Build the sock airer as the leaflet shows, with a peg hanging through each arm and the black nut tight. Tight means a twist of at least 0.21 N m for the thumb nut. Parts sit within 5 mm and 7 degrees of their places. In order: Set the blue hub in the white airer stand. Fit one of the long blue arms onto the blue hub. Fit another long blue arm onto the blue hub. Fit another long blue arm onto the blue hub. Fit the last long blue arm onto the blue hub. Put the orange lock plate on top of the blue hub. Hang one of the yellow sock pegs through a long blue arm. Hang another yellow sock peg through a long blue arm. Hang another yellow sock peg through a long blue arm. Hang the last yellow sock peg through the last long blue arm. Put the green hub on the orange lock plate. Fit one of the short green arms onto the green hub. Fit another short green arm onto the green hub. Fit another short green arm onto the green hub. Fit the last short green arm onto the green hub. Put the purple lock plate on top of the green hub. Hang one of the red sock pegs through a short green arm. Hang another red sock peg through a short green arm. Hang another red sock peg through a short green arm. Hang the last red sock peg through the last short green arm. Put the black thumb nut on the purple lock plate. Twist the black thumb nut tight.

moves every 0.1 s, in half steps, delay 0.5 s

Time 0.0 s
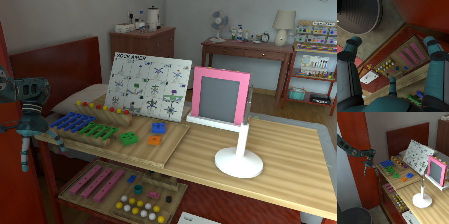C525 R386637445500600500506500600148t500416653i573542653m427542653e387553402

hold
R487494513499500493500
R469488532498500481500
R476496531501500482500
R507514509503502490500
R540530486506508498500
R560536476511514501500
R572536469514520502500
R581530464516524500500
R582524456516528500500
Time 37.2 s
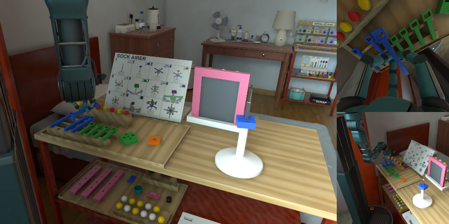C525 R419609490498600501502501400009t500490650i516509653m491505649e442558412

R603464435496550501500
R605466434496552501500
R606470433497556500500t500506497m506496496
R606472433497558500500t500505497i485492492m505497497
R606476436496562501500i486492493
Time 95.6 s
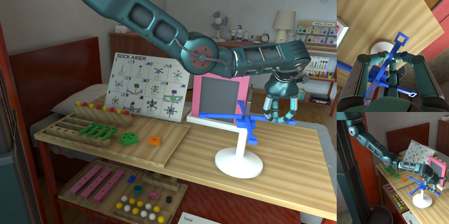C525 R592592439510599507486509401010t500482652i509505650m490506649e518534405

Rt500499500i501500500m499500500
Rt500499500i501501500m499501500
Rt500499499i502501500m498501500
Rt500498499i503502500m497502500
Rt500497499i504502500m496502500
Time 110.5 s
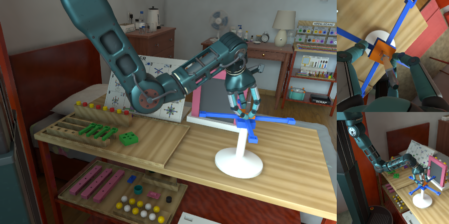C525 R567588438537592491490494401042t500428652i506504653m492505654e487560406

Ri502500500m497500501
Ri502500500m497500501
Ri503500500m496500501
Ri503500500m496500501
Ri497498498m501499500
R500500500
R497496497i497498498
R499486499
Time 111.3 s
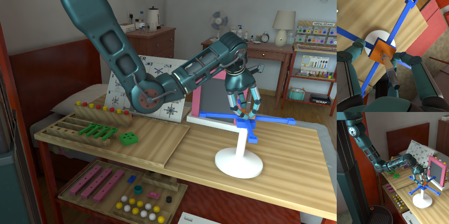C525 R567588438537592491490494401047t500424652i508505652m491505653e487560406

R501470499t500502500
R501444499t500503500
R500422500t500504500
R500412500
R500414500
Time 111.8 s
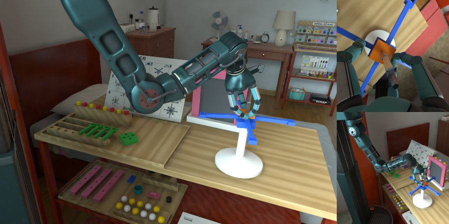C525 R567588438537593491490494401046t500424652i507504651m492505653e487560406

R500428500t500501500
R500446500
R500470500
hold
R500500500
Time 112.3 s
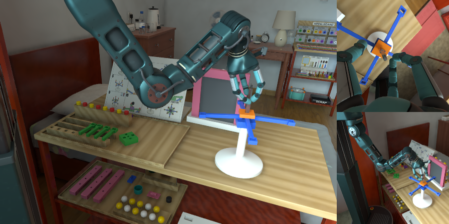C525 R567574438537592491490494401043t500428653i507504650m492505654e493557408

R500500500
R497500503t500511500i514508502m489506499
R482500513t500517500m488507499
R464502529501498501500t500519500
R445506543500494503500t500514500i505503501
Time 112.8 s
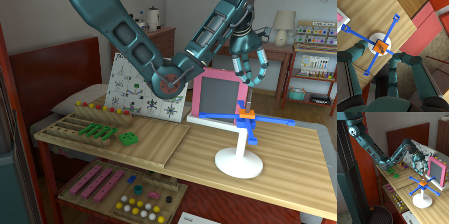C525 R567560437537593491490494401042t500429653i507504650m492505654e500552410

R431512555500490506500t500512500
R423522560498486510500t500512500
R418532559498482513500t500512500
R419542556499478514500t500513500
R419550556502476514500t500513500
R423554555502476514500t500504499i499499499m501500499
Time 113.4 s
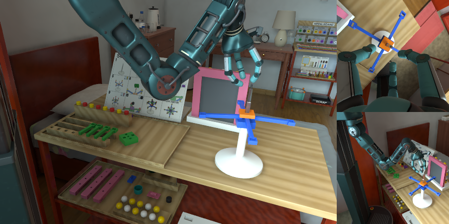C525 R560560443536593492492494400047t500450653i520511652m481511653e496554413

R426558552500476516500t500504498i493496497m507496497
R426562552500476516500t500503500i501500500m499500500
R427562554500476516500
R426558555500478516500t500503501
R424554556502478514500t500504498i495497498m505497498
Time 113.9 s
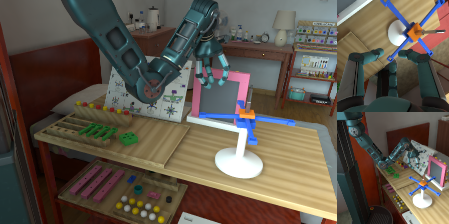C525 R538570459527596497510494401035t500469653i520512652m480512653e485559417

R423546560502478514500t500502500i501500500m499500500
R420538563500476516500
R415532561500476516500t500499501
R414528560500478516500
R413526558501478513500
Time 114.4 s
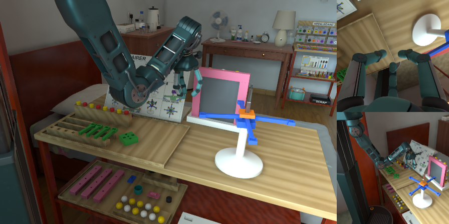C525 R518586474514599501532496405031t500475653i520512652m480511652e475563418

R412528554501478513500i500500501
R409532551501478513500
R406534548501478513500
R408536544501478513500
R410538540501480513500
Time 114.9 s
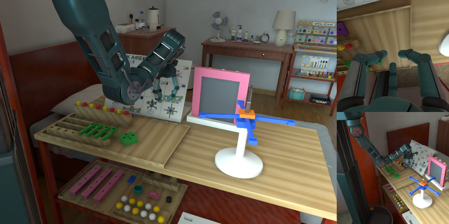C525 R495596490500600502552502414030t500476652i520512652m480512652e470562423

R413540537501484510500
R420540531501488507500
R435534523501492504500
R452526516503496503500
R471516510
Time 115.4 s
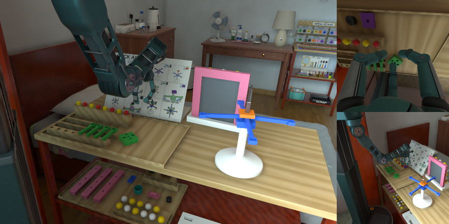C525 R473604503490599500566507426031t500476652i521512653m480512652e464560431

R484508506
R493504504
hold
hold
hold
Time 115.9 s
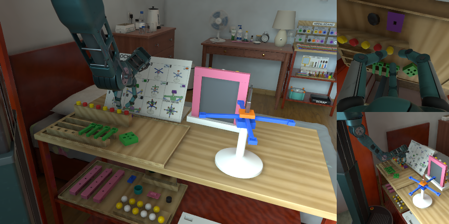C525 R451615511483598499574512434031t500476652i520512653m480512652e459558436

hold
R499512499t500505500i495497500m503498501
R499524499499498499500
R499524501t500505500i495497500m504498500
R500516503i499499499
R500508500t500504498i494497497m506496497
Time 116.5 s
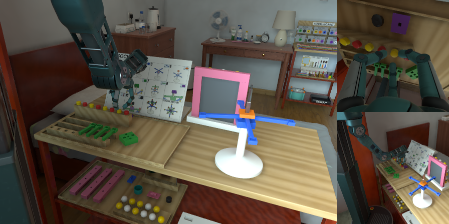C525 R449616512482598499574513434031t500476652i520512653m480512652e458558437

Rt500502500i498499500m502499500
Rt500503499i496498498m504498498
R500498500t500508497i490494495m511494495
R500484500t500512494i485491491m516491491
R500466500t500509496i488493494m512493494
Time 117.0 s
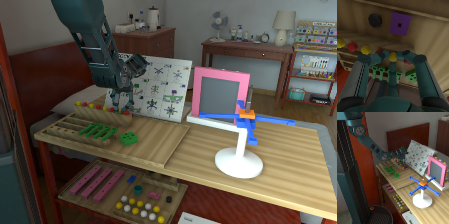C525 R448621512483599498575512435020t500482652i515509652m483510653e458557438

R500448500
R503434497
R516416494506496498500t500509496i488493493m512493493
R535406485514488495500t500510495i487493492m514492492
R570416473534470481500t500511494i485492491m515491491
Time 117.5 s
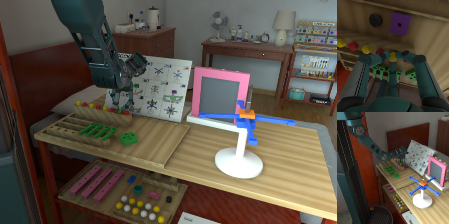C525 R448618512483599499575512435015t500485652i513508651m486508652e458558437

R597436462550454466500t500512494i484491490m517490490
R600456459552446454500
R593472463547444442500
R588482470537448433500
R588484473529452427500
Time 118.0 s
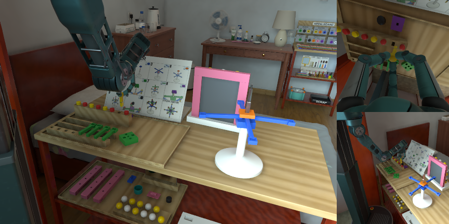C525 R454598511486599506579515441015t500485652i513508651m486508652e459559435

R592486472515454420500
R595486469504458417500
R603486468490462413500
R610488467476464409500
R617486469459466411500
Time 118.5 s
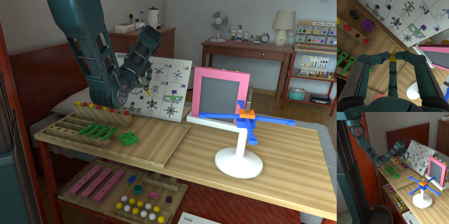C525 R480588502521585548598484487014t500485651i513507651m486508652e461565420

R621486468446470417500
R627482468432472426500
R630482465423472437500
R627482465419470454500
R624482465417470467500
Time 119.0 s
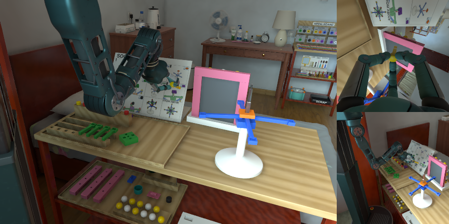C525 R508583494556558559556421525014t500485651i513507651m486508652e459568413

R620480463419468481500
R616480462421466492500
R612482460425460502500
R609482457429456510500
R607482448435452517500
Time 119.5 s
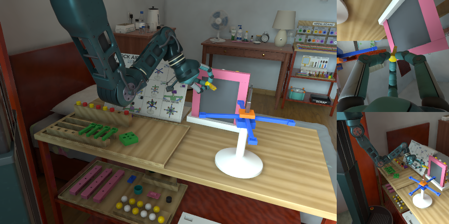C525 R542579484572555543497442581014t500485651i513507651m486508652e466564421

R603484444442450525500
R596488436450446531500
R592492429458442534500
R587498417470446532500
R581502410480454529500
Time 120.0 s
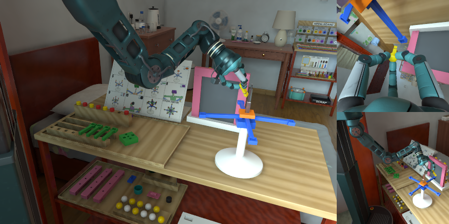C525 R571574472559577522461504592014t500485651i513507651m486508652e484553431

R560506417490468519500
R542506433498482510500
R524508458
R514504477500498500500
R506502492
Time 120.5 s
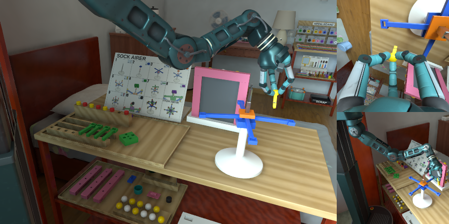C525 R595573452526596509420517557014t500485651i513507651m486508652e507537428

hold
R500500500
hold
R499500499
hold
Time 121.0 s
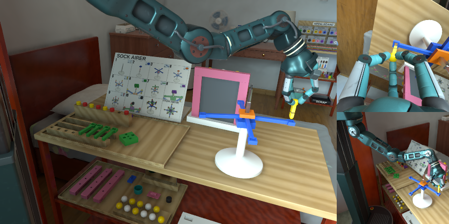C525 R603575439518598509412512547014t500485651i513507651m486508652e517531419

R500500500
hold
hold
R503504500497500503500
R503510500494500505500
R501516501
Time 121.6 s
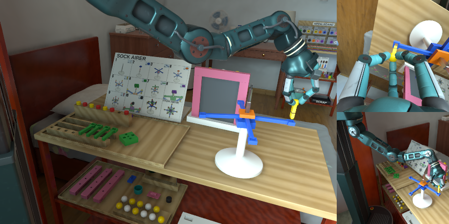C525 R603575439518598509412512547014t500485651i513507651m486508652e517531419

R501520501
R500520500
R500516500
hold
hold
hold
